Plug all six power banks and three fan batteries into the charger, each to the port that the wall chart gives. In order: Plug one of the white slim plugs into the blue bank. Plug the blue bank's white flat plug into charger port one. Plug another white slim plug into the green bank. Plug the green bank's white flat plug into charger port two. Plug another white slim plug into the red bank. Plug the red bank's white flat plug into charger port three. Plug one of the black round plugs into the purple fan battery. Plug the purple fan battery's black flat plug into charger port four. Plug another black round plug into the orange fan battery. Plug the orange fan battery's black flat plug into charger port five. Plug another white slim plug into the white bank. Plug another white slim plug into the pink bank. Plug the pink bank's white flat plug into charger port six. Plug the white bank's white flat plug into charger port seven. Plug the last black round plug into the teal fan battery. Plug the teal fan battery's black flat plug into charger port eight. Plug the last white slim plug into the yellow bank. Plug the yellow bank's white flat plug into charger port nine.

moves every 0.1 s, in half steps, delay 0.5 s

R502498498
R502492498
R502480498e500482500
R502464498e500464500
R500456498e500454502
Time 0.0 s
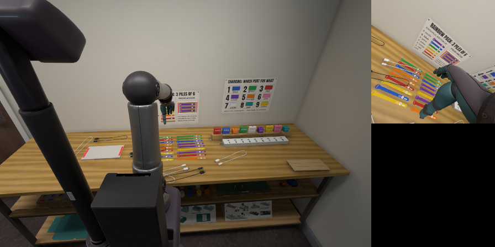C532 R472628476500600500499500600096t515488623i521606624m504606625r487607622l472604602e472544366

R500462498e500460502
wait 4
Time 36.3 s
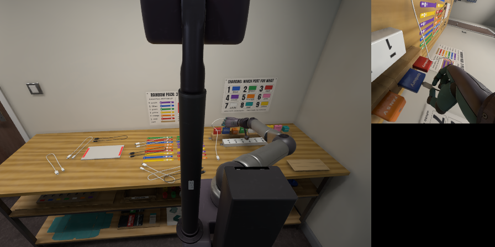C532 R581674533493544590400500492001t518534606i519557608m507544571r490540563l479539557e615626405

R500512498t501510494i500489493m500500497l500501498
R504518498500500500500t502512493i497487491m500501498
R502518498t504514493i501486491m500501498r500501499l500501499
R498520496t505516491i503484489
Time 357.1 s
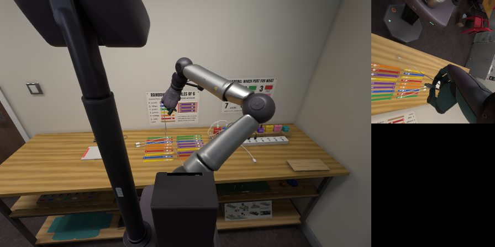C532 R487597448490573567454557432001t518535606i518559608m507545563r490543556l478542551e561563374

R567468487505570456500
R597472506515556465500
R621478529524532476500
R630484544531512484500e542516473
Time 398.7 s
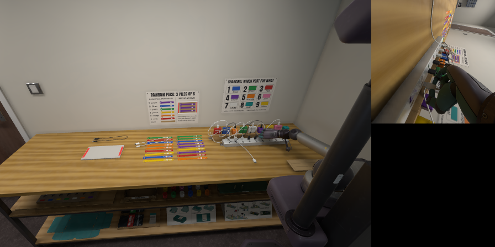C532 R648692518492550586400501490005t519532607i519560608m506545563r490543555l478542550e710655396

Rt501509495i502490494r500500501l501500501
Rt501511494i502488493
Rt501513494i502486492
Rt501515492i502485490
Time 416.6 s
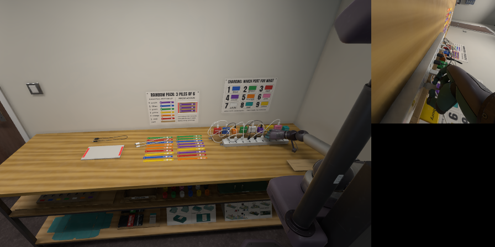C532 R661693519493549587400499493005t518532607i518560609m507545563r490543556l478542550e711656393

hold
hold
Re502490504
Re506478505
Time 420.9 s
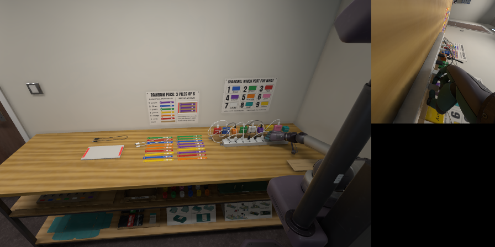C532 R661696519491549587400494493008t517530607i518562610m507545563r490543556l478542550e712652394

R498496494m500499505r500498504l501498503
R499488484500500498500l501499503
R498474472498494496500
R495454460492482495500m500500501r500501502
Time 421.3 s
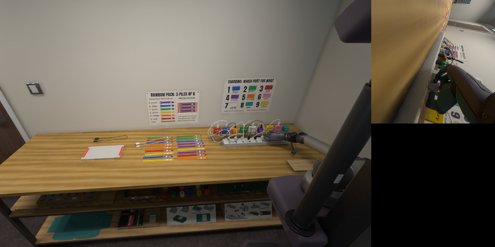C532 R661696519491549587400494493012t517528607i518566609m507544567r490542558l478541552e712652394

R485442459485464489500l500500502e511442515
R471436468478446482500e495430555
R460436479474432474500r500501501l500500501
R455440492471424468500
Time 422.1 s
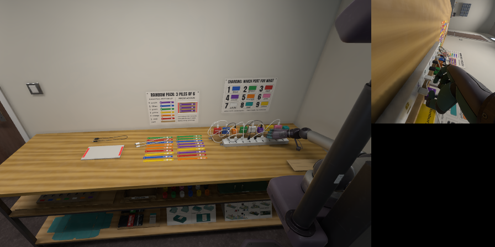C532 R659689513480555581403498478011t518529607i518566608m507543574r490540565l479539560e715644394

R442448507492424456500
R442448507496426456500
R440450505502426456500
R440450505506428457500e375438565
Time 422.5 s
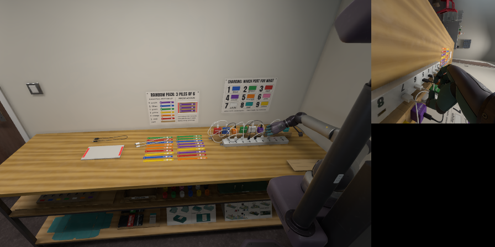C532 R651681511462570560421509440011t517529607i518566608m507543574r490540566l479539560e706630413

R440450503511428459500
R440450503515430461500
R442452501519430462500
R442454501523430466500
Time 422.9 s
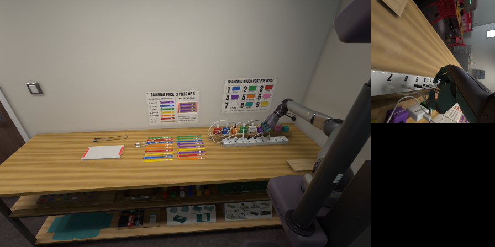C532 R643674512459582539456519413011t517529607i518566608m507543574r490540566l479539560e688618431

R440456503526430470500
R438458505524430474500
R435462509522428476500
R431466516516424479500
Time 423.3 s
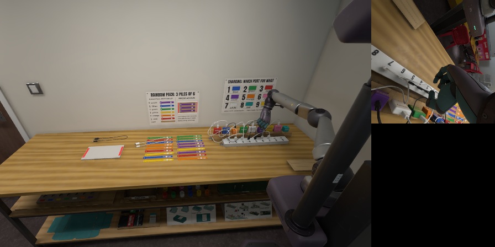C532 R634666513465589528498529404011t517529607i518566608m507543574r490540566l479539560e670609439

R427468520510420481500
R424472524506418481500
R420472527504416480500
R418474529506416479500
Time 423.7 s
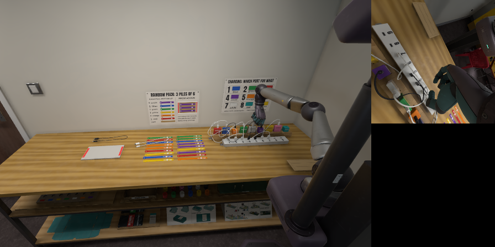C532 R624660513470591528539538416011t517529607i518566608m507543574r490540566l479539560e661600440

R416474529508416479500
R418474527510416481500
R418474527513414483500
R420474527515414485500
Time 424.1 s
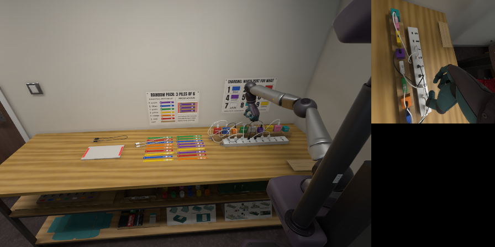C532 R613655516469593521574537444011t517529607i518566608m507543574r490540566l479539560e650597442

R420476527517414487500
R418476527519414488500
R420476527519414490500
R418474525521412492500
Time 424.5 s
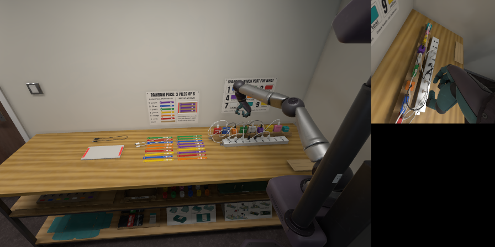C532 R600651521472596511595529485011t517529607i518566608m507543574r490540566l479539560e635596443

R420476525522412496500
R420476525522412500500
R422474525522412502500
R422474525522412504500
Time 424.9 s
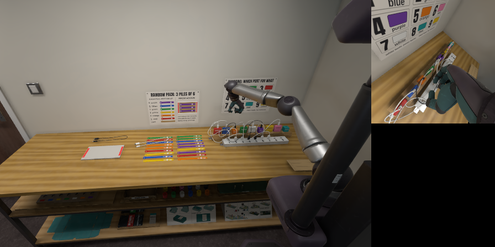C532 R587648525476597506592521532011t517529607i518566608m507543574r490540566l479539560e630593441

R428476524521418506500
R438480521517430509500
R455484518513448509500
R475490510509468507500
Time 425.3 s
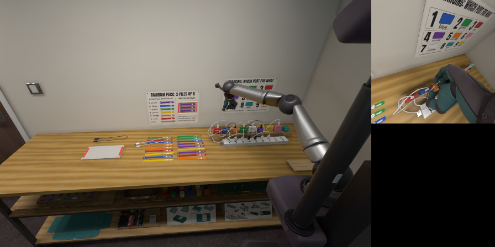C532 R574644530477597505567512574011t517529607i518566608m507543574r490540566l479539560e631591441

hold
hold
hold
hold
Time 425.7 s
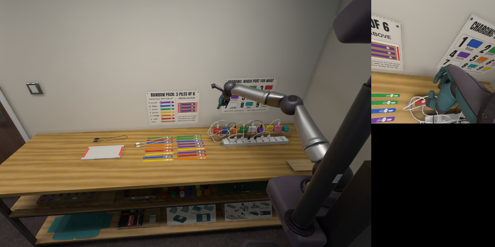C532 R561641534473596504527504596011t517529607i518566608m507543574r490540566l479539560e633593441

hold
hold
R504498498
R506496496
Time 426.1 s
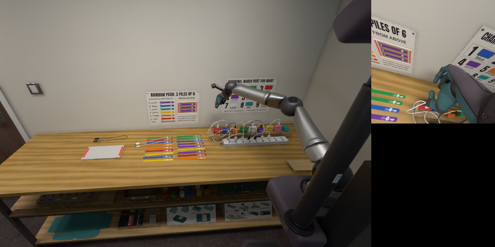C532 R557640535470595503513501599011t517529607i518566608m507543574r490540566l479539560e635595442

hold
R504496496
hold
R502498498
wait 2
B500501500
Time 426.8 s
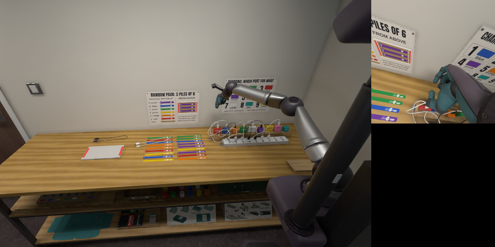C532 R558640535470595503513501599011t517529607i518566608m507543574r490540566l479539560e635595442

B500504500
B499509500
B499515500
B498521500
B498526500
B497531500
B497536500
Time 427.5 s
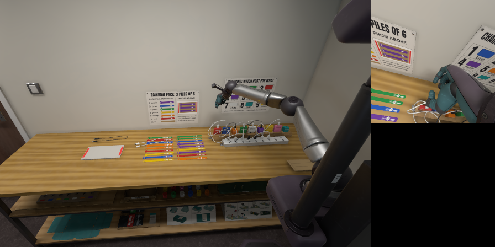C532 R557639535470595503513501599011t517529607i518566608m507543574r490540566l479539560e635595442

B497540500
B497544500
B496549500
B496553499
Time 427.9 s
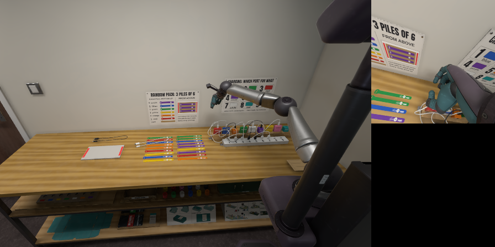C532 R547639534470595503513501599011t517529607i518566608m507543574r490540566l479539560e626595441

B496556499
B495559500
B495563500
B495566500
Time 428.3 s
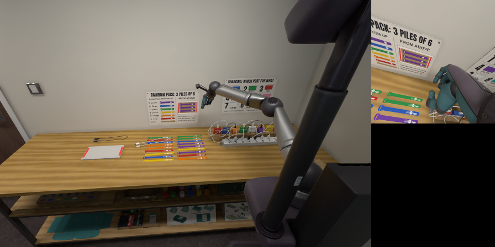C532 R529639533470595503513501599011t517529607i518566608m507543574r490540566l479539560e609595440

B495568500
B494569500
B494571500
B494572500
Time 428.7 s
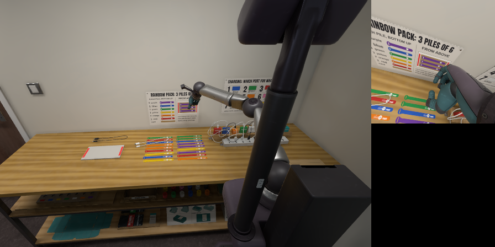C532 R505640531470595503513501599011t517529607i518566608m507543574r490540566l479539560e585595438

B495573499
B495573499
B494573500
B494572500
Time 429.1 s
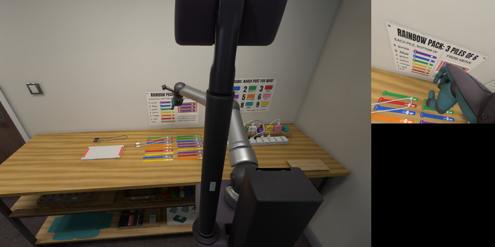C532 R475640529470595503513501599011t517529607i518566608m507543574r490540566l479539560e556595436

B494572500
B494571500
B495569500
B495567499
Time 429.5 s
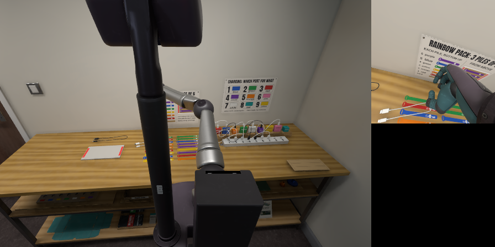C532 R443640527470595503513501599011t517529607i518566608m507543574r490540566l479539560e524595434

B495564499
B495561500
B496559500
B496556500
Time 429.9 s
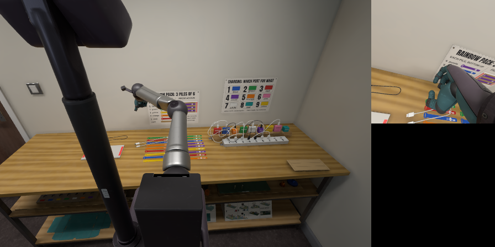C532 R412640525470595503513501599011t517529607i518566608m507543574r490540566l479539560e493595431

B496552500
B496547500
R504498498500500500500 B496543500
R504498498 B497538500
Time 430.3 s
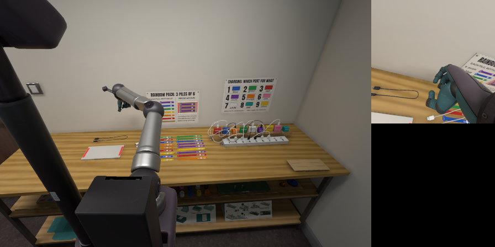C532 R385640523470595503514501599011t517529607i518566608m507543574r490540566l479539560e465595429

B497534500
B498529500
B498524500
B499519500
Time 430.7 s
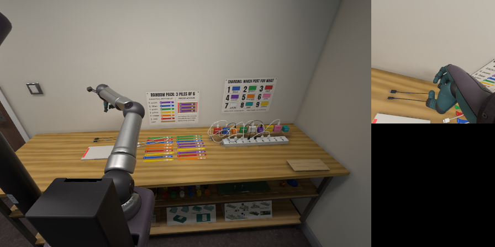C532 R363640521470595503514501599011t517529607i518566608m507543574r490540566l479539560e443595428

B499514499
B499508499
hold
hold
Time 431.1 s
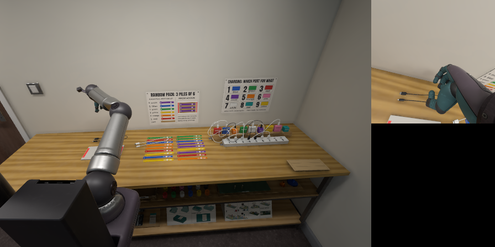C532 R349640520470595503514501599011t517529607i518566608m507543574r490540566l479539560e427595427

hold
hold
R500502498t500501500i500499500
R500524498500496504500t500502499i500497499
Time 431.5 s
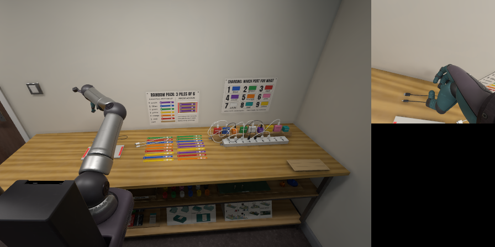C532 R344640520470595503514501599011t517529607i518566608m507543574r490540566l479539560e421595426

R500552498501490508500t500508497i501492497m500500498r500500498l500500498
R498592496501482512500t500503499i500496499m499500500r500500499l500500499
R494620497501478516500t501508497i501493497m500500498r500500498l500501498
R492640497502474518500t500497502i499503502m500500501r500500501l500500501
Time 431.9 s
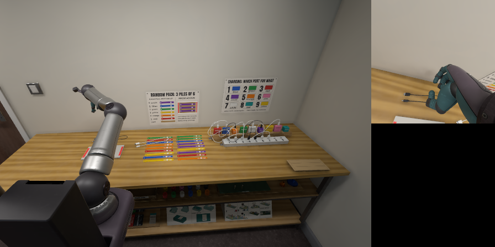C532 R344640520470595503514501599011t517529607i518566608m507543574r490540566l479539560e421595426

R490648497502474520500
R490652497502472520500
R491648495500472520500
R492630497500476518500t500499500
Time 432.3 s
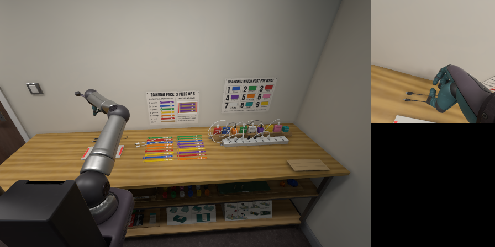C532 R344649520466594502508501600002t518534605i518560606m506543573r490540565l478539559e424598427

R496606496499482514500
R498568498501488508500
hold
hold
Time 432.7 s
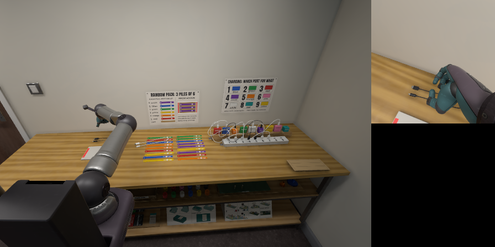C532 R341672520457590496493501600006t518532607i518563608m506543574r490540566l478539559e429613430

hold
hold
hold
R488508497504500502500
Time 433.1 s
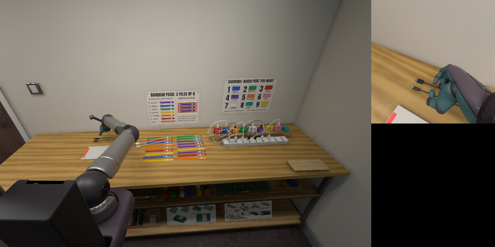C532 R340689519452587491482500598007t517531606i518563608m506543574r490540566l478539560e430629431

R472520497508500503500
R451534494512498503500
R437546496516498505500
R435558496518498504500
R441566495516500505500
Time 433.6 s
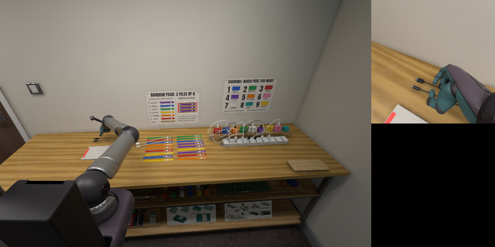C532 R340690519451587491482500598007t517531606i518563608m506543574r490540566l478539560e430630431

R459564496512500503500
R476558496508500501500
R491538493504496500500
R499520488502490500500
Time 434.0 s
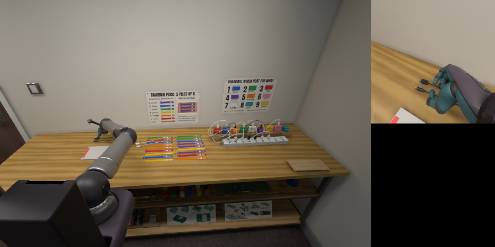C532 R334694519450587495481494598007t517531606i518563608m506543574r490540566l478539560e425633431

R504506482498484500500
R506502477494478499500
R504502482484482495500
R503504488475486492500
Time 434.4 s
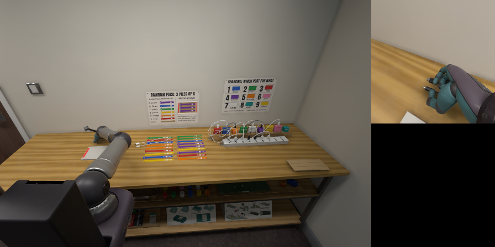C532 R326704519449586501481487597007t517531606i518563608m506543574r490540566l478539560e418640430

R499502492477492494500
hold
hold
hold
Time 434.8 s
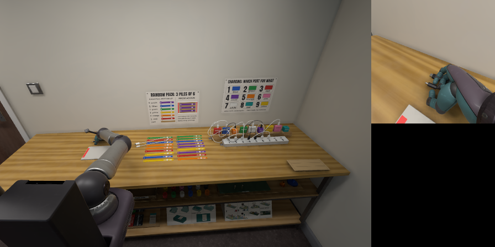C532 R326707517449586497474488596007t517531606i518563608m506543574r490540566l478539560e418644429

hold
hold
Rt500505500i501495500
hold
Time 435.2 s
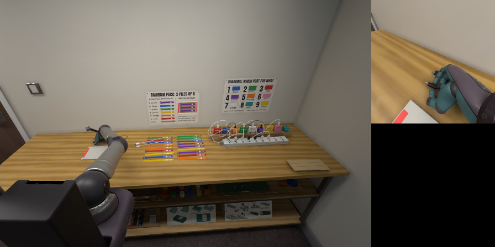C532 R326708516453587485468499595007t518531606i518563608m506543574r490540566l478539560e412645428

Ri501495500
Rt500501500
Rt501504497i501494496m500500499r500500499l501500499
Rt501511493i502488492m500500497r500500497l501500497
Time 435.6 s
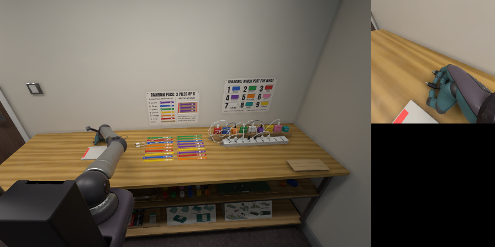C532 R326708515453587484468500595007t518531606i518563608m506543574r490540566l478539560e412645428

Rt502514492i503486491
Rt501509495i502491495m500500497r500500497l501500497
Rt500506497i501492497m500500497r500500497l501501497
R504492498m500500497
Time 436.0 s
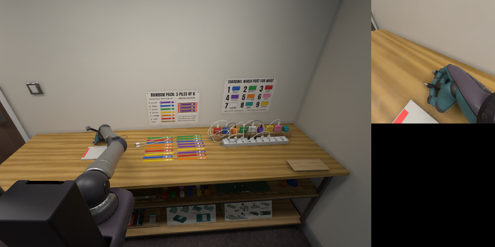C532 R326708515453587484468500595001t518535607i519559608m506543574r490540566l478539559e412645428

R504486498m500500497r500500497l500500498
R504480498m500500497l500500498
R502478496m500500497r500501497l500500498
hold
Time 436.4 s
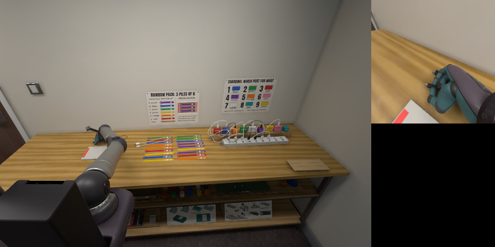C532 R326708515453587484468500595000t518536605i519557607m506543570r490540562l479539556e412645428

Rm500501498l500501499
Rm500501498r499501499l500501499
hold
hold
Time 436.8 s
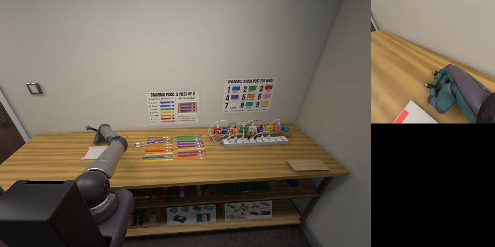C532 R326707515453587484468500595000t517535606i519557608m507543566r490540559l479540553e413645428

Rt501507497m500501499r500501499l500501499
hold
R502496498
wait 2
R512464499500502500500
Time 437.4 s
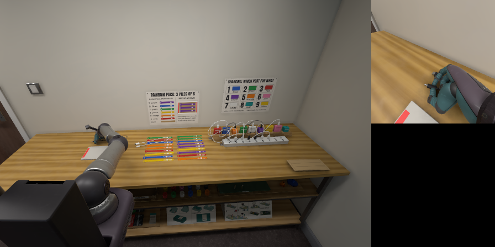C532 R326705515453587484468500595000t517535606i519557608m507545563r490542557l478541551e414644428

R522428502500506500500
R545382506500510500500
R565352508500516500500
R581336511498524500500t502508496i502492495r500501500
R591330512498532498500t502510495i502490494
R589326510496540498500t502512494i503489493
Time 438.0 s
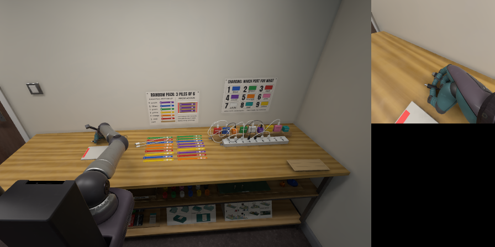C532 R326703515453587484468500595001t517535606i519557608m507545563r490542556l478542551e414643429

R579320507496548498500t502514492i503487491
R556314503494552501500t502516491i501485490
R534308499494554501500t504518489i498484489
R509306491494552501500
